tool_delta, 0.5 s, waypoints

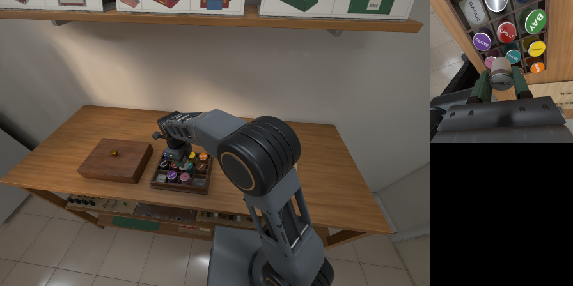R -134 534 383, 1 100 0, 28 0 96, 40. Base. Camera 1569, 0 75 66, 100 0 0

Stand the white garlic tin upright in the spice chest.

R596456513500500483490 B500500500
